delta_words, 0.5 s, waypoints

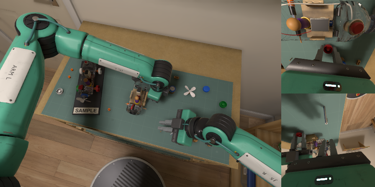R 67 593 109, -66 73 19, -27 0 -96, 12. L 56 666 257, 1 100 0, 42 0 91, 29. Base. Camera 700, -2 93 38, 100 3 0

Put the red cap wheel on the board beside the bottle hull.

R right 0 L right 1 down 9 close 29 B500500500
